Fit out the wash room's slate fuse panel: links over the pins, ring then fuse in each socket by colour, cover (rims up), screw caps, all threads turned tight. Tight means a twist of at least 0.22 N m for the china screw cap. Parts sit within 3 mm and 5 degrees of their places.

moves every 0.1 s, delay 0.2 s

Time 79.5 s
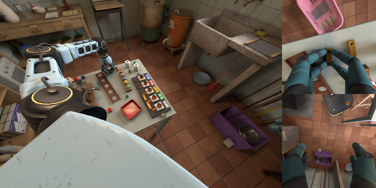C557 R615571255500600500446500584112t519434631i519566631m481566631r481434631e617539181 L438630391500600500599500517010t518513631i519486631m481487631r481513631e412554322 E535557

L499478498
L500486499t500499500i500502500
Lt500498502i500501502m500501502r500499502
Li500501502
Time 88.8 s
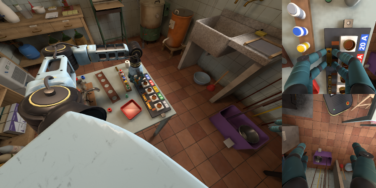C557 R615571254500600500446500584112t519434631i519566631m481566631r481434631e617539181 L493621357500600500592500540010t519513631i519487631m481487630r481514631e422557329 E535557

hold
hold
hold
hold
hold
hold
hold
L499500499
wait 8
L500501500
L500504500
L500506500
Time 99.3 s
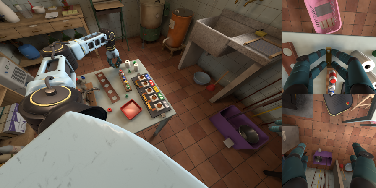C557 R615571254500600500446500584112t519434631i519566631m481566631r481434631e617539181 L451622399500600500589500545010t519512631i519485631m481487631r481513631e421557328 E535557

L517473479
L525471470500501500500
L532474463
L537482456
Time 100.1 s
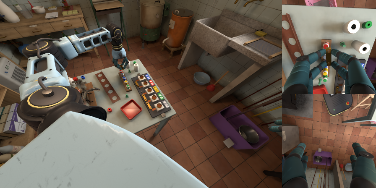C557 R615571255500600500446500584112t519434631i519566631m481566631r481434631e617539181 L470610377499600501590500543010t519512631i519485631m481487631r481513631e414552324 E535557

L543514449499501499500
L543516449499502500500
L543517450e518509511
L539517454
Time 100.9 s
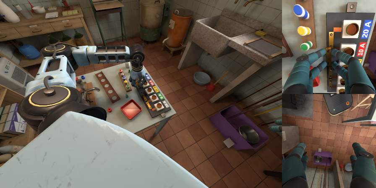C557 R615571255500600500446500584112t519434631i519566631m481566631r481434631e617539182 L498620345500600500592500540010t519512631i519485631m481487631r481513631e423558330 E535557

hold
L500500498
hold
hold
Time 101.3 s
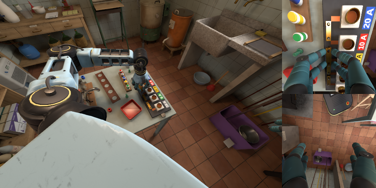C557 R615571254500600500446500584112t519434631i519566631m481566631r481434631e617539181 L500621343500600500592500540010t519512631i519485631m481487631r481513631e425559330 E535557

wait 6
L499500500
hold
hold
hold
hold
L499499499
hold
Lt500497498i500504499r500495498
hold
L499500499501501500500
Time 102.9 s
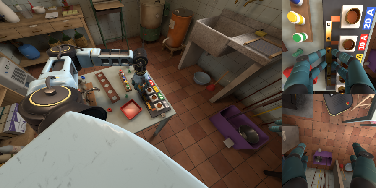C557 R615571254500600500446500584112t519434631i519566631m481566631r481434631e617539181 L500621343500600500592500540010t519512631i519485631m481487631r481513631e425559330 E535557

L500502499501502500500
L500505499
L500507499500502500500
L499509499
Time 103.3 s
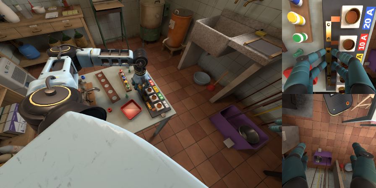C557 R615571254500600500446500584112t519434631i519566631m481566631r481434631e617539181 L500622343500600501592500539010t519512630i519485631m481486631r481513631e425559330 E535557

L499511499
L499511499
L499510499
L499507499
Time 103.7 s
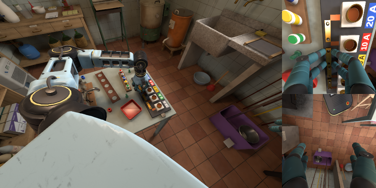C557 R615571254500600500446500584112t519434631i519566631m481566631r481434631e617539181 L500625343500600500593500538010t519512630i519485631m481486631r481513631e425560330 E535557

L499504499
hold
hold
hold
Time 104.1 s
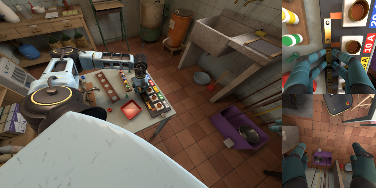C557 R615571254500600500446500584112t519434631i519566631m481566631r481434631e617539181 L500627343500600500593500538010t519512630i519485631m481487631r481513631e425561330 E535557

Lt500499500i500503499m500503499r500498499
Lt500499500i500501500m500501500r500499500
Lt500502500i500498500m500498500r500502500
Lt500504500i500496500m500496500r500504500
Li500496500m500496500
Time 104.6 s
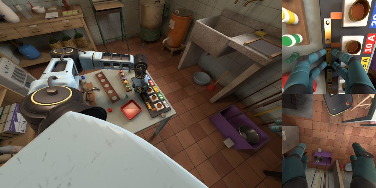C557 R615571254500600500446500584112t519434631i519566631m481566631r481434631e617539181 L500627343500600500593500538011t519513631i519485632m481486631r481514631e425561330 E535557

Lt500503500m500496500r500503500
Lt500502500i500499500
Lt500502500
L500497501500499500500
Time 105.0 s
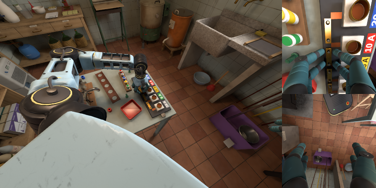C557 R615571255500600500446500584112t519434631i519566631m481566631r481434631e617539182 L500627343500600500593500538019t519516630i519481632m481481631r481518631e425561330 E535557

L499492504500497500500t500502501
L499483508499493500500
L497472514498487499500
L496463522497480498500
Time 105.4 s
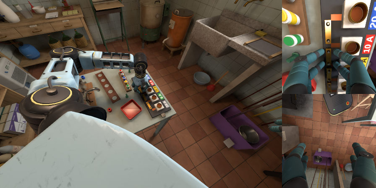C557 R615571255500600500446500584112t519434631i519566631m481566631r481434631e617539182 L500625344500600500591500541021t519518631i519481632m481481631r481518631e425560330 E535557

L494461531497473498500
L493465540496465497500
L492475549496457496500
L491485557496451494500
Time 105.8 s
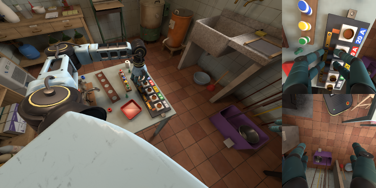C557 R615571255500600500446500584112t519434631i519566631m481566631r481434631e617539182 L498612354503600497575500567021t519519631i519481632m481481631r481518631e424557330 E535557

L490493562497447493500
L489497564498444492500e508498504
L489499565500443492500
L489500565502443492500
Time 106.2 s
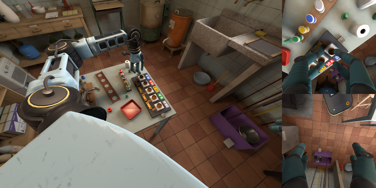C557 R615571254500600500446500584112t519434631i519566631m481566631r481434631e617539181 L496608375514599496521501598021t519519631i519481632m481481631r481518631e427556331 E535557

L489501565503443492500
L490504563505444492500
L490510560506446493500
L491517554507451495500
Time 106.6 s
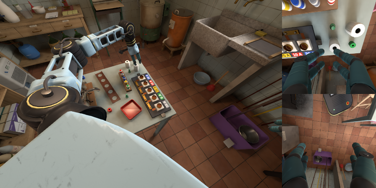C557 R615571254500600500446500584112t519434631i519566631m481566631r481434631e617539181 L492609398522597510454501589021t519519631i519481632m481481631r481518631e432556333 E535557

L493523546506458496500
L495525535506468498500
L497522523505478499500
L498515513503487500500
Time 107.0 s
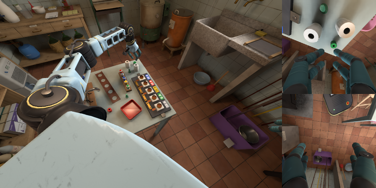C557 R615571254500600500446500584112t519434631i519566631m481566631r481434631e617539181 L489617417517595527414501550021t519519631i519481632m481481631r481518631e441559335 E535557

L498508506502494500500
hold
hold
hold
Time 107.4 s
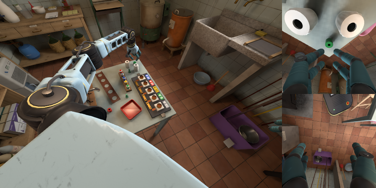C557 R615571254500600500446500584112t519434631i519566631m481566631r481434631e617539181 L489620420515594530410500543021t519519631i519481632m481481631r481518631e445561336 E535557

hold
hold
hold
Lt500505500i500495500m500495500r500506500
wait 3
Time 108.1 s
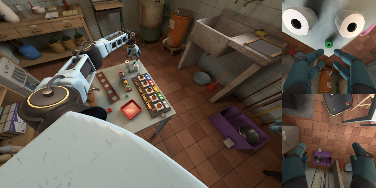C557 R615571254500600500446500584112t519434631i519566631m481566631r481434631e617539181 L489620420514594530410500543028t519522631i519478632m481478631r481522631e445561336 E535557

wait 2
L500501499
L500505499
L500511499
L500516499501499500500
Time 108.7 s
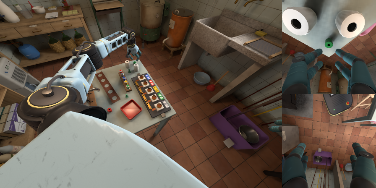C557 R615571254500600500446500584112t519434631i519566631m481566631r481434631e617539181 L489621420514594530410500543031t519524631i519476632m481476631r481524631e445561336 E535557

L500518499
L500515498
L500510498
hold
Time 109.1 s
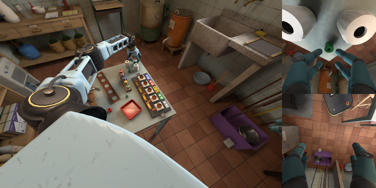C557 R615571254500600500446500584112t519434631i519566631m481566631r481434631e617539181 L489627420514594531409500542031t519524631i519476632m481476631r481524631e446563335 E535557

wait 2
L499499499
hold
Lt500494500i500506500m500506500r500495500
hold
Lt500494500i500506500m500506500r500495500
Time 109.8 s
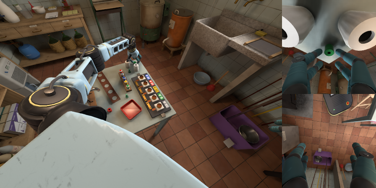C557 R615571254500600500446500584112t519434631i519566631m481566631r481434631e617539181 L489628420514594531409500542031t519523631i519476632m481476631r481524631e447564335 E535557

Lt500499500i500502500m500502500
Lt500495498i500508497m500507497r500494498
Lt500492497i500513495m500511496r500489496
Lt500494498i500510497m500508498r500493498
